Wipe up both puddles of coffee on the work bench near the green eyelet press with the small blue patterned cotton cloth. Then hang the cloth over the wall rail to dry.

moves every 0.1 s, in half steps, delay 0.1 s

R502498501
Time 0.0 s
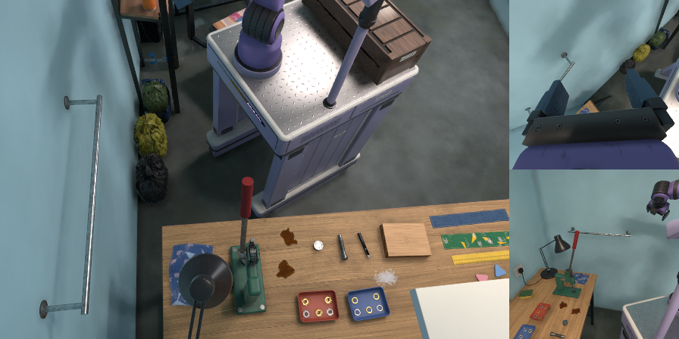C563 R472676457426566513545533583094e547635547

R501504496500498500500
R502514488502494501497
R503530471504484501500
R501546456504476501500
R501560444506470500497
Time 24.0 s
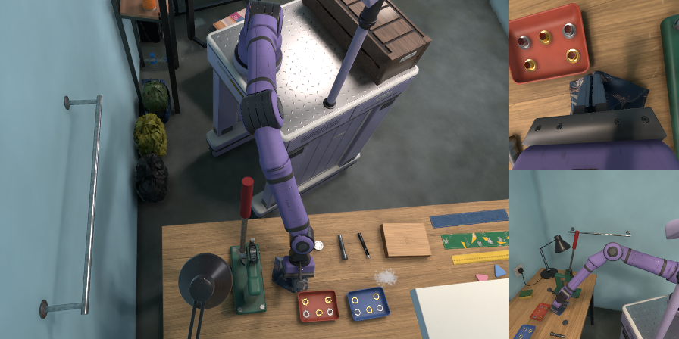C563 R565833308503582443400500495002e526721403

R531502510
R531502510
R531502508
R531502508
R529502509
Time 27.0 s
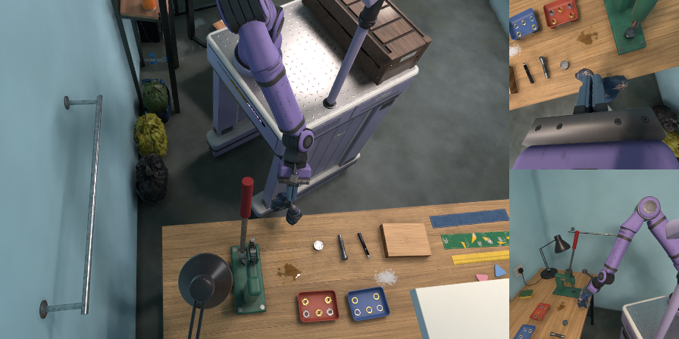C563 R552785369498574433400500502002e507663439

R486498538498502499500
R495498517
hold
R501498503
hold
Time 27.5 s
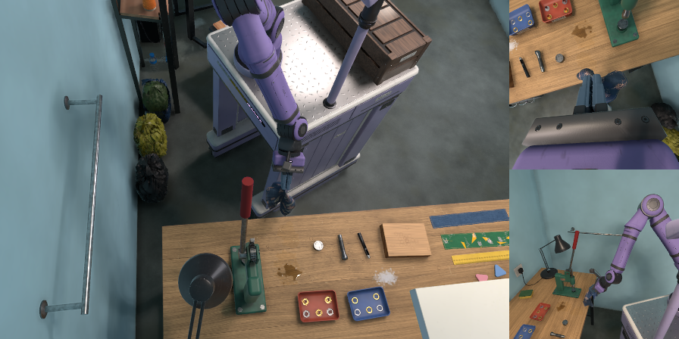C563 R549785376498573432400500503002e503661443

hold
hold
hold
hold
hold
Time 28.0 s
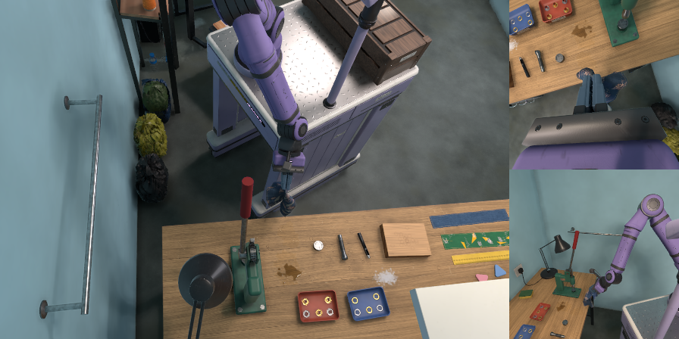C563 R549785376498573432400500503002e503661443

hold
hold
hold
hold
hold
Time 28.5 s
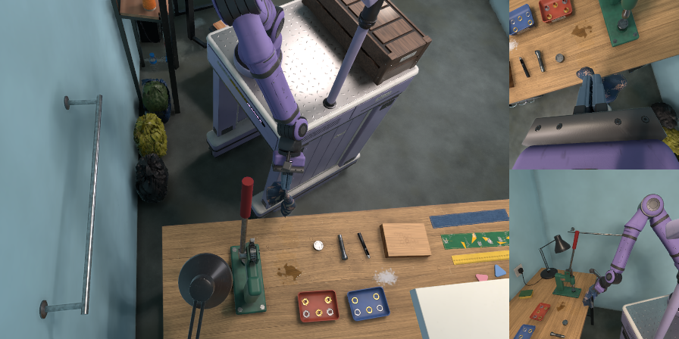C563 R549785376498573432400500503002e503661443

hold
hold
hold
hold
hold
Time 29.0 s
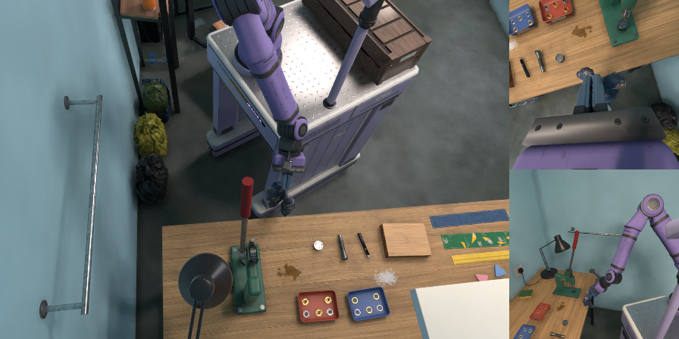C563 R549785376498573432400500503002e503661443

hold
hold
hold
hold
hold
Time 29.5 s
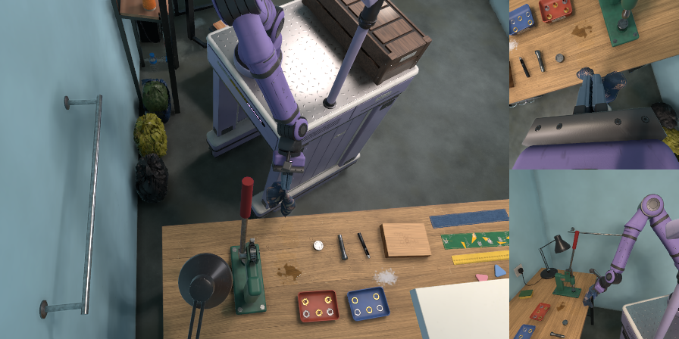C563 R549785376498573432400500503002e503661443

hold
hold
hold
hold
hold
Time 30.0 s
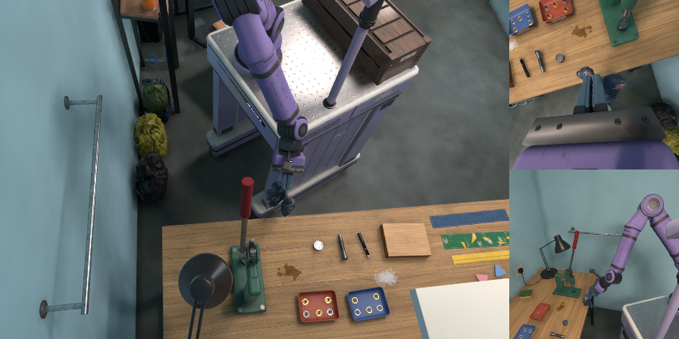C563 R549785376498573432400500503002e503661443

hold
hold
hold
R505506512502498501500
R510518522506496500500
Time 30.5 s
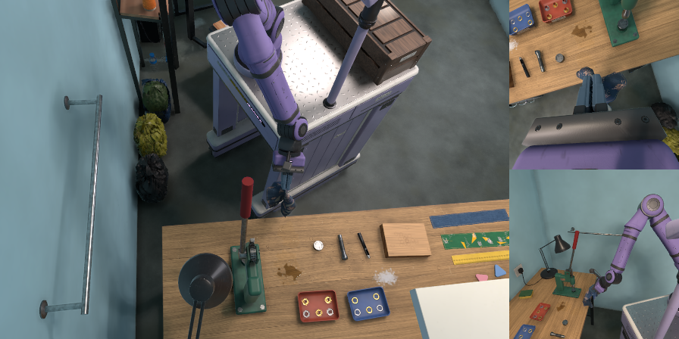C563 R550786377498574433400500502002e503661443

R518540537513492500500
R523560547516490501500
R521580538515492500500
R516594522510494501500
R509596499506496500500
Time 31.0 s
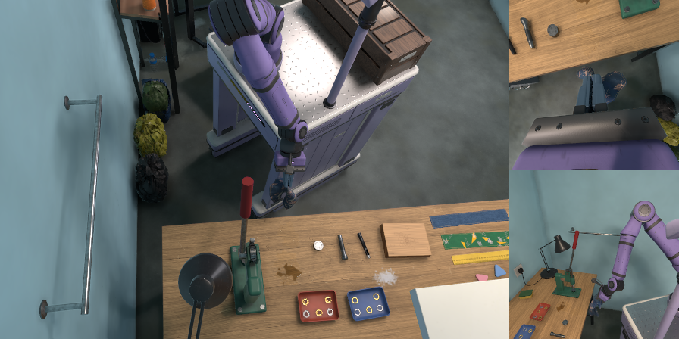C563 R554801385502581441400500496002e503669435

R507588477
R506566454
R507546437
R512526430
R511516426
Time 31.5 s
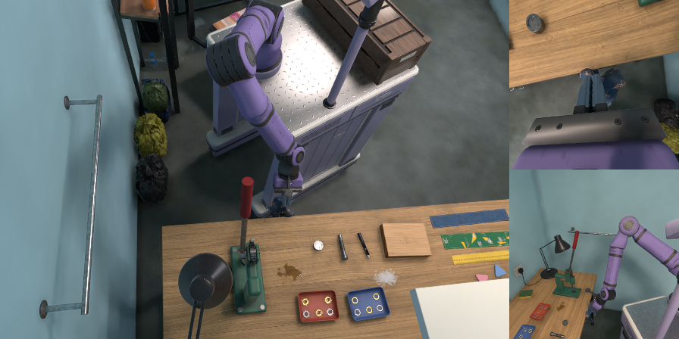C563 R556821374503582443400500494002e502690419

R511510426
R509510425
R509512425
R510512423
R511510426
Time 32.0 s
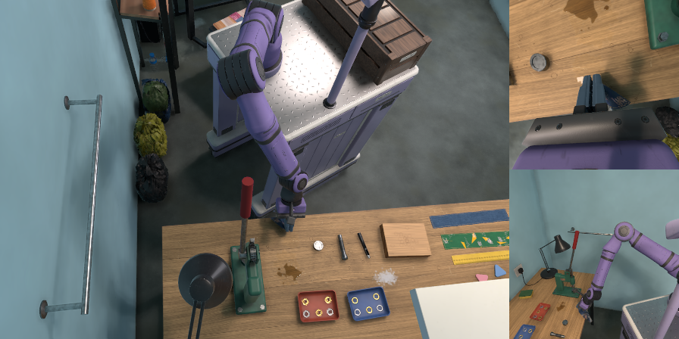C563 R558826351503582443400500494002e511697413

R510510428
R511510426
R509512432
R508514442
R507516452
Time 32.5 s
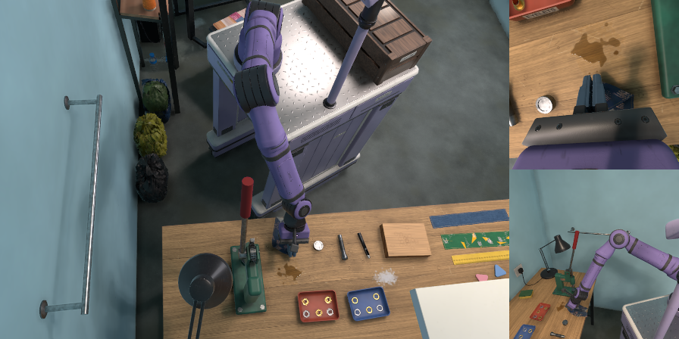C563 R561830331503582443400500494002e521705409

R505516466
R503512476
R504506489
hold
R499504502
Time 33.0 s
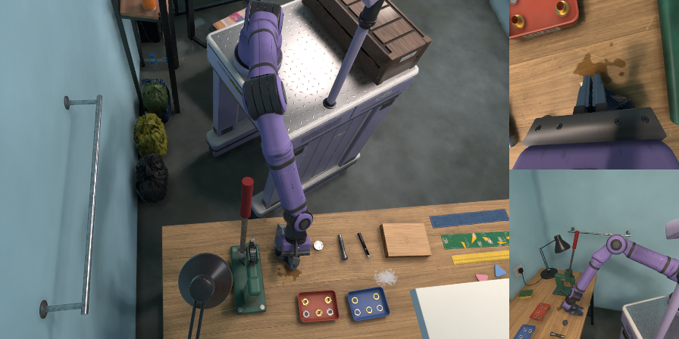C563 R561832325503582443400500494002e525708407

hold
R496504501
R479504493
R461504485
R459504483
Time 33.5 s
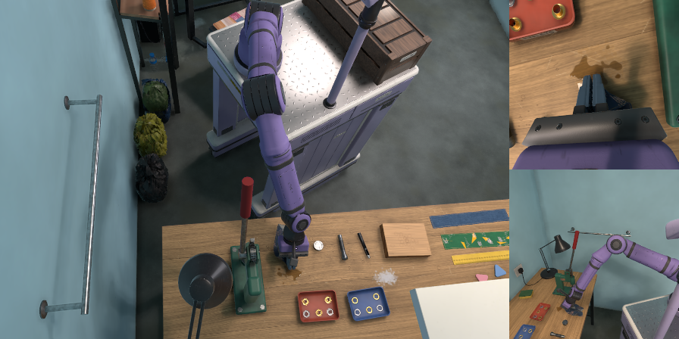C563 R557832323504582443400500494003e523709407

R476502484
R516502488
R557504493
R579504496
R574502498
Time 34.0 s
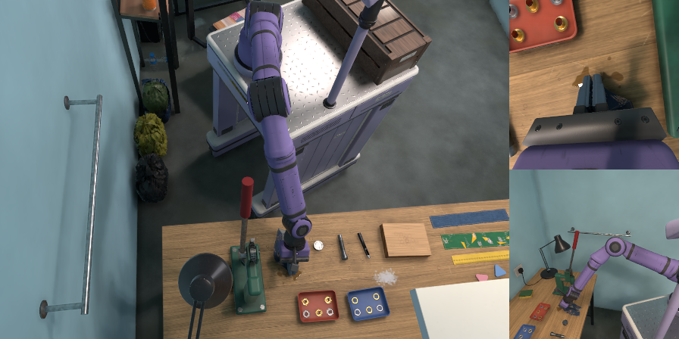C563 R562832320503582443400500494002e528710407

R550502495
R518504489
R474502483
R443502480e464510495
R423504478
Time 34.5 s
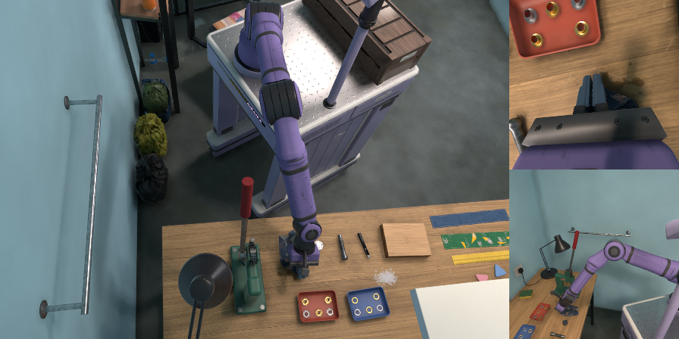C563 R566832316503582443400500494002e536712406

R427502479
R455502482
R490502486
R528502490
R561502494
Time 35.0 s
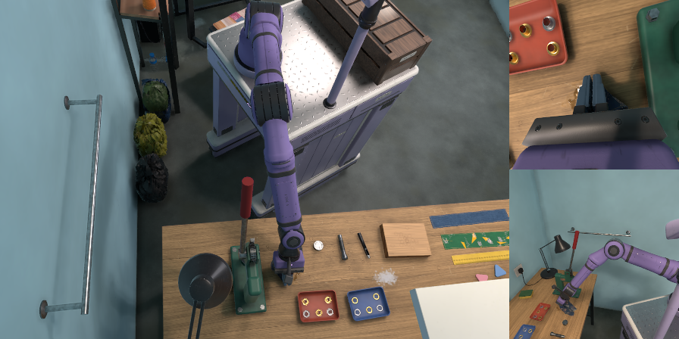C563 R557832310503582443400500495002e532714405

R578502498
R574502498
R544502499
R511502499
R470502495
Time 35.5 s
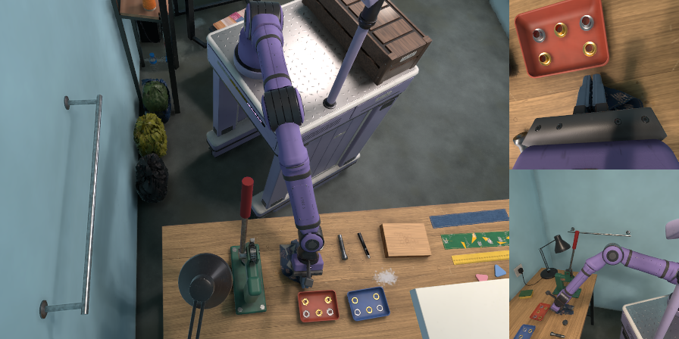C563 R570832309503582443400500494002e538717405

R438502491
R417502490
R423502492
R449502494
R484502499
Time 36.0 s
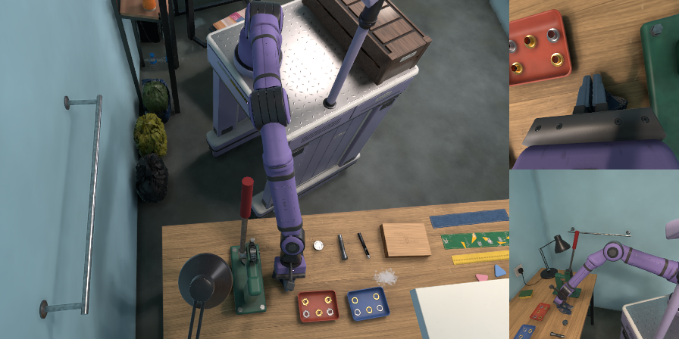C563 R555832306504582443400500494003e528717404

R524502503
R554502507
R574502511
R568502511
R544502508
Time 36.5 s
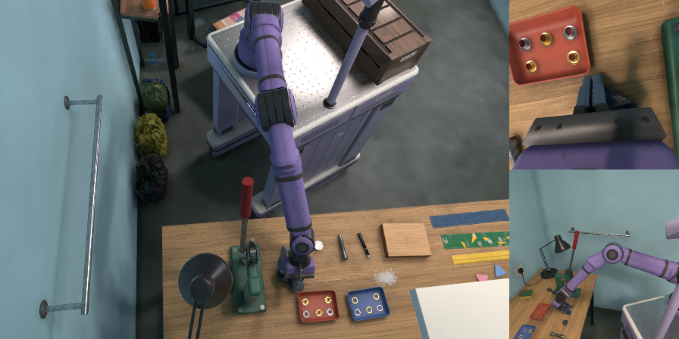C563 R565832307503582443400500494002e534718404

R510502503
R469502499
R437502493
R420502487
R423502484
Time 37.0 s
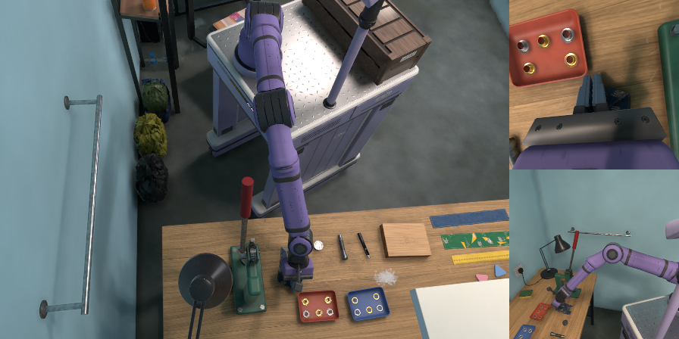C563 R558832305504582443400500494002e530719404

R450502486
R484502491
R508502494
R521502494
R527502494
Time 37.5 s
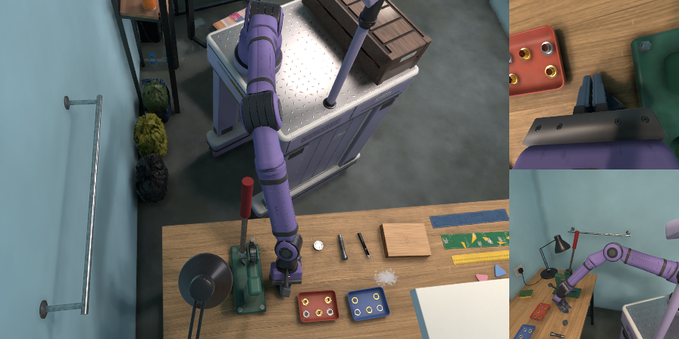C563 R554832301503582443400500495002e525722403

R525502493
R516502490
R501502490
R485502487
R481502488
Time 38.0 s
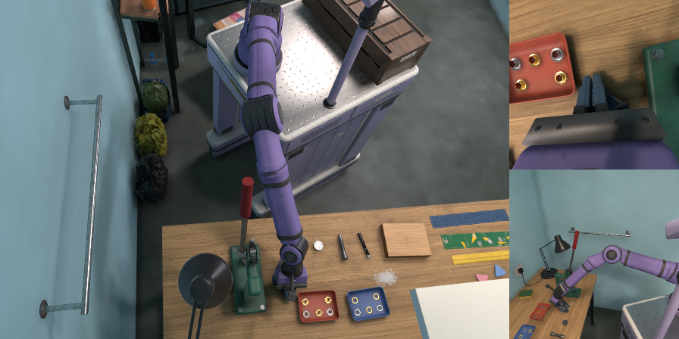C563 R556832298503582443400500494002e524726403

R491502501
R505502516
R516502528
R521502534
R523502534e528474505
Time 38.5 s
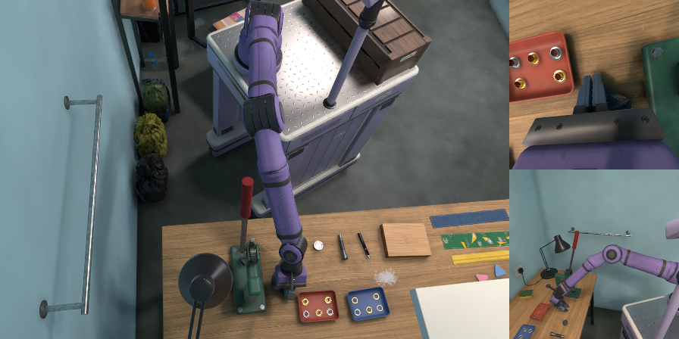C563 R558832301503582443400500494002e528722403

R523502533e528478505
R526502529e526484504
R529502522e524492503
R527504515e520498502
R529504513e516502501
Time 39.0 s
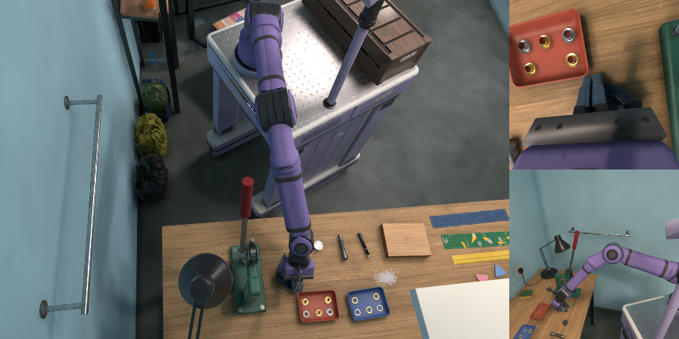C563 R564832306503582442400500494002e534718404

R530502512e515502500
R532504510e516504501
R532504510e517504499
R531502510e516504501
R531502510e516504501
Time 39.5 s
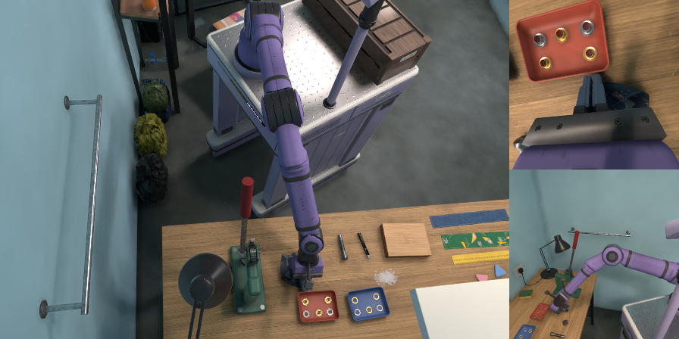C563 R571832307503582443400500494002e538718404

R531504510e515504500
R531504510
R529502509
R529502509
R529502509
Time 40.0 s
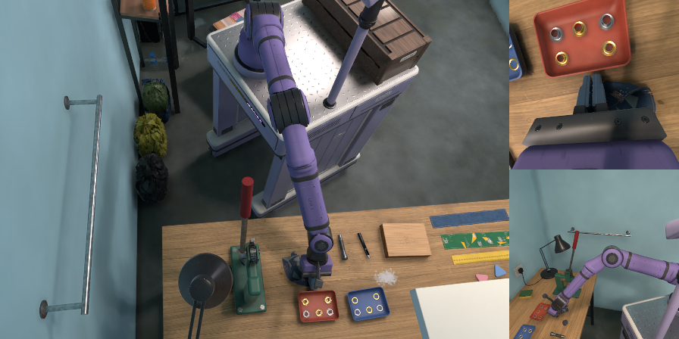C563 R579832309503582443400500494002e544719405

R529490509
R523480507
R513482506
hold
R501496503
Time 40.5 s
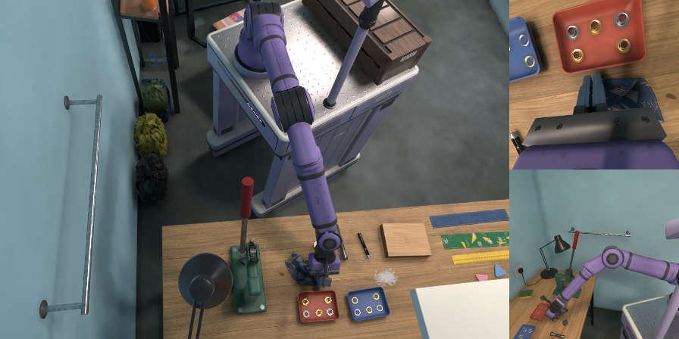C563 R584830310503582443400500494002e545717405

hold
hold
R504474501
R506448502
R503434503
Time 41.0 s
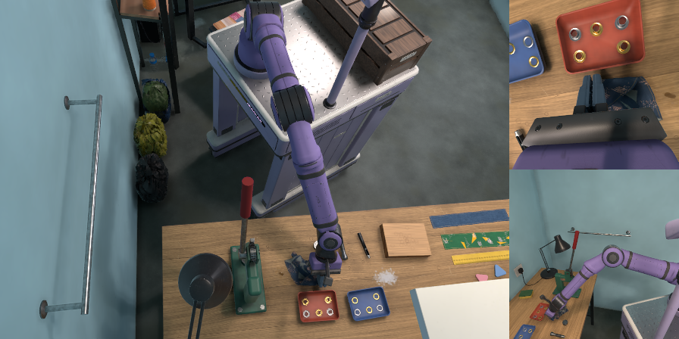C563 R584825309503582443400500494002e544714406

R500428506
R496418511
R488408517
R481404521
R477406526
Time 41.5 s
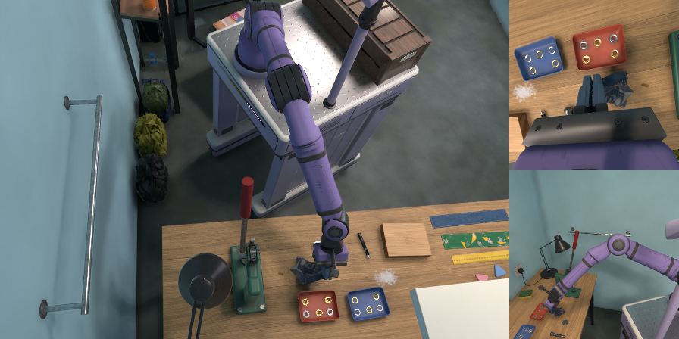C563 R582802312503582443400500495002e538697412

R472416543498500499500
R466434563496502501500
R458458579496504501500e499414556
R454478592496504501500e508422559
R453490596494504500500e502434553
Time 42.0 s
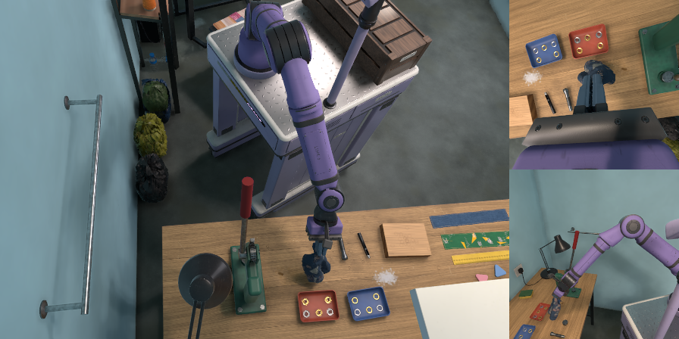C563 R573787327502580440400500496002e535678423

R454494599494504500500e472448543
R450496599494504500500
R452496598494504500500
R452496598494504500500
R455496597496504501500
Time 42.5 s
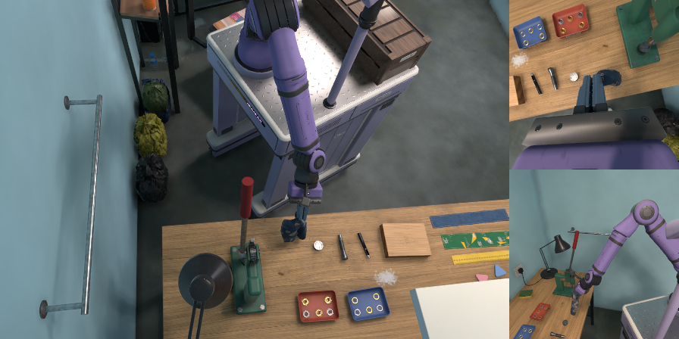C563 R560786354500576435400500500002e526664435

R456494593496504501500
R461496582494504500500
R473498559
R484498537
R493498517
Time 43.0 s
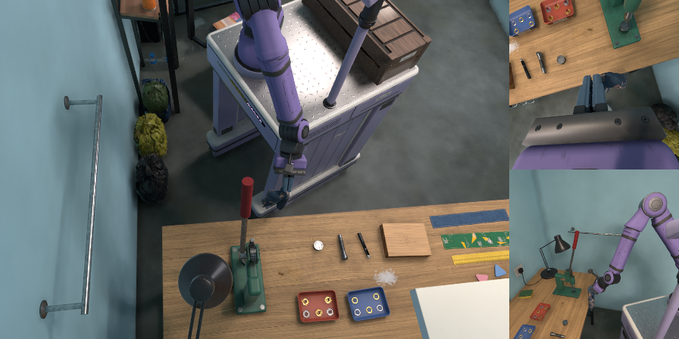C563 R550785376498573432400500503002e514657445

R498498506
hold
hold
hold
hold
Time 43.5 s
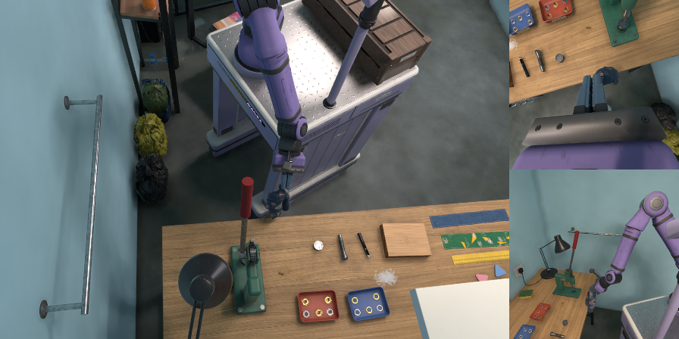C563 R549785376498573432400500503002e513657445

hold
hold
hold
hold
hold
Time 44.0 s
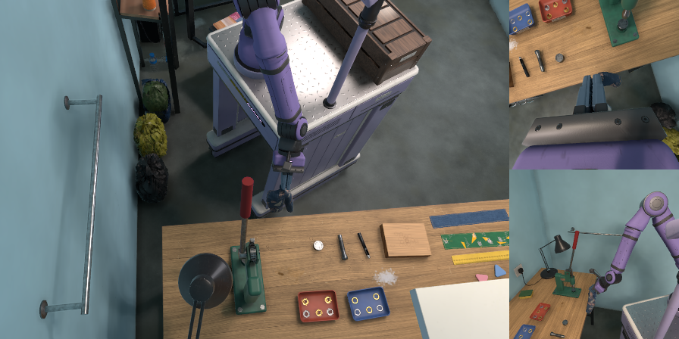C563 R549785376498573432400500503002e514657445

hold
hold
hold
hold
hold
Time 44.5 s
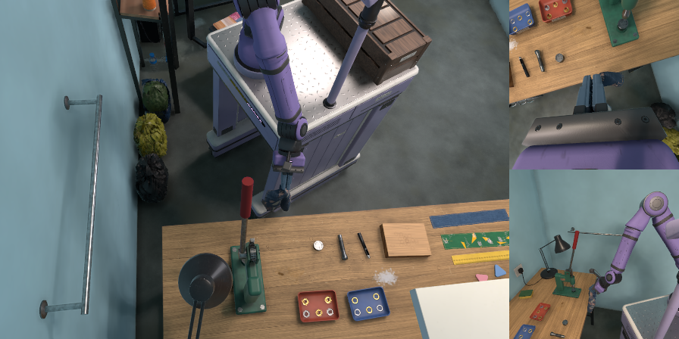C563 R549785376498573432400500503002e514657445

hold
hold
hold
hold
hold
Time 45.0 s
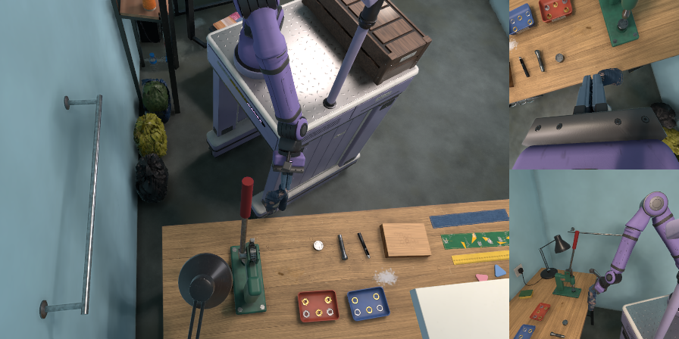C563 R549785376498573432400500503002e514657445

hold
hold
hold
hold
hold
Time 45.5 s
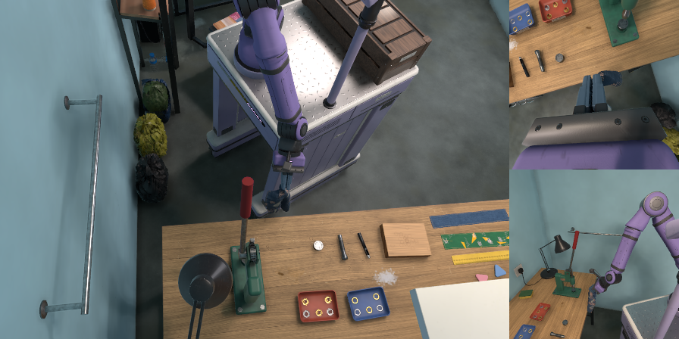C563 R549785376498573432400500503002e514657445

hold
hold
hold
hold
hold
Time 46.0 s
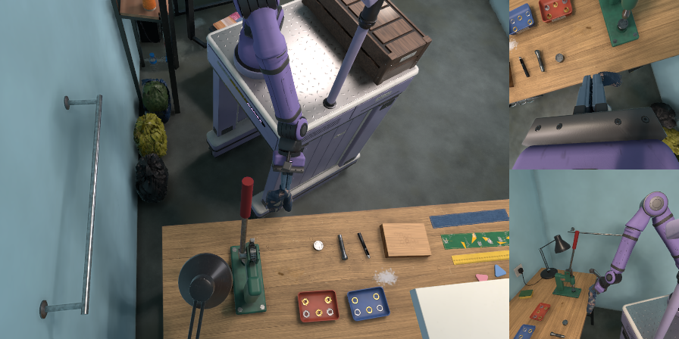C563 R549785376498573432400500503002e514657445

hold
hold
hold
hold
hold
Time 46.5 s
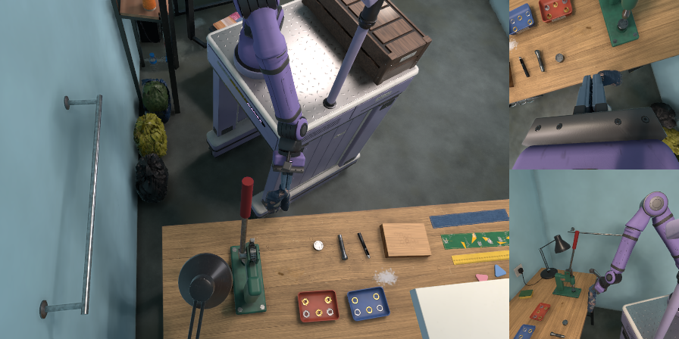C563 R549785376498573432400500503002e514657445

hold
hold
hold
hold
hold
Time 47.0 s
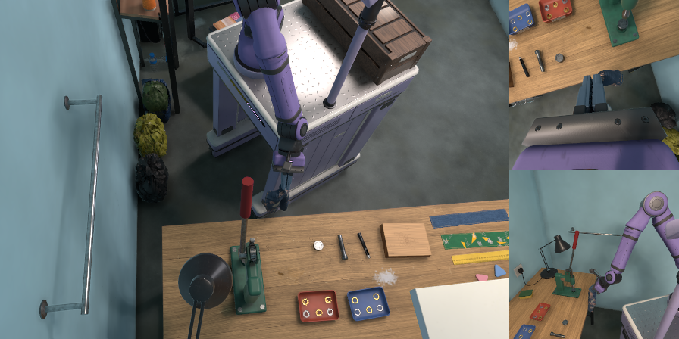C563 R549785376498573432400500503002e514657445

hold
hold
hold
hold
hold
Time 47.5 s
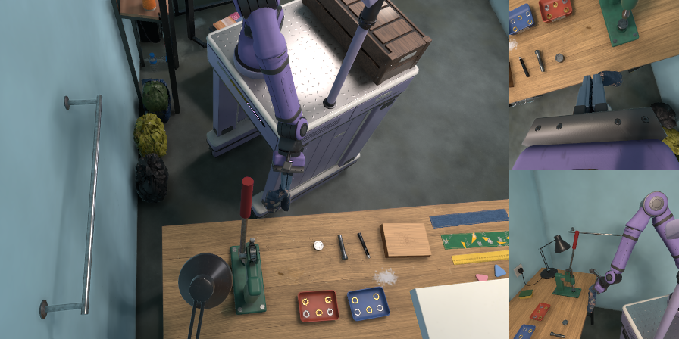C563 R549785376498573432400500503002e514657445

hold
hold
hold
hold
R499508508502498501500
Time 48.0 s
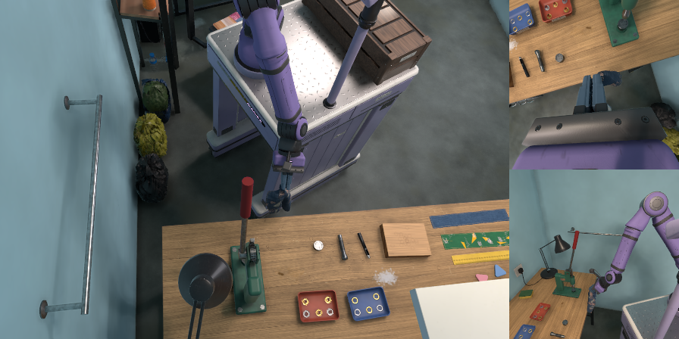C563 R549785376498573432400500503002e514657445

R495522515506496500500
R490546524513492500500
R488568525516490501500
R490588518515492500500
R496596505511494499500
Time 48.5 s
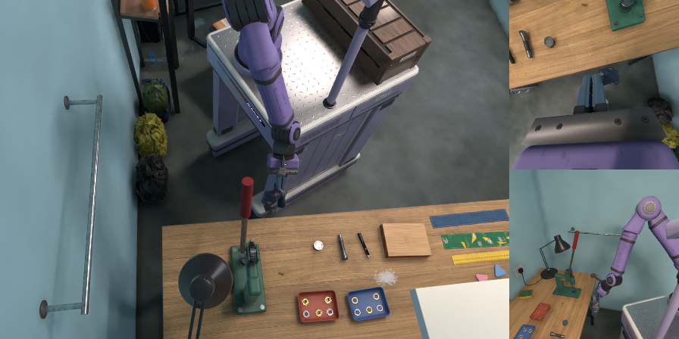C563 R547800381502581441400500496002e508666436

R498594487
R503580470
R507562450
R510540434
R510522428e529528476
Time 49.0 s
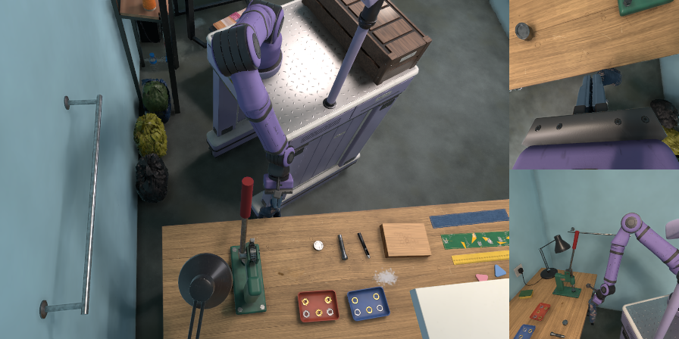C563 R548821370503582443400500495002e506686421

R510512428
R510510428
R510510428
R510510428
R511510426
